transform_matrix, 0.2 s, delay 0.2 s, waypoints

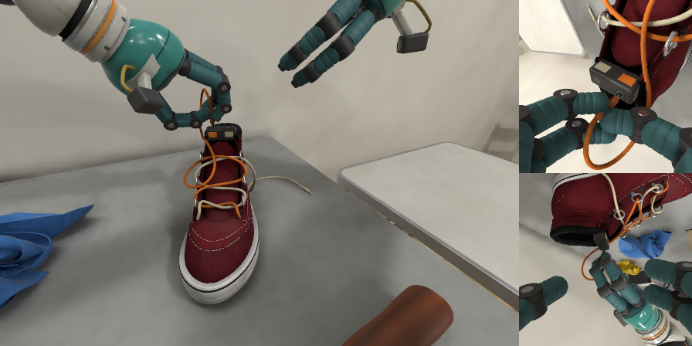R 494 -123 1030, 22 70 -68, -96 29 -1, 60, tips 0 -39 137, 12 38 139, -12 38 139. L 540 -24 962, 40 -63 -67, 21 77 -60, 0, tips 0 4 127, 12 -6 131, -12 2 127. Base. Head -12 30. Camera 196 -19 1059, 85 -18 -50, -21 -98 0
right matrix: -0.190 -0.956 0.223 0.494 -0.648 0.293 0.703 -0.123 -0.738 -0.011 -0.675 1.030; gripper: 0.060; thumb: 0.000 -0.039 0.137; index: 0.012 0.038 0.139; middle: -0.012 0.038 0.139
left matrix: -0.890 0.214 0.402 0.540 -0.097 0.772 -0.628 -0.024 -0.445 -0.598 -0.667 0.962; gripper: 0.000; thumb: 0.000 0.004 0.127; index: 0.012 -0.006 0.131; middle: -0.012 0.002 0.127
base: 0.000 0.000 0.000
head: -0.209 0.526

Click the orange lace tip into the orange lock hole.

right matrix: -0.189 -0.957 0.222 0.494 -0.650 0.291 0.702 -0.124 -0.736 -0.012 -0.677 1.029; thumb: 0.000 -0.039 0.138
left matrix: -0.891 0.213 0.401 0.540 -0.096 0.775 -0.625 -0.023 -0.443 -0.595 -0.670 0.954; thumb: 0.000 -0.008 0.118; index: 0.012 0.010 0.121; middle: -0.012 0.009 0.122
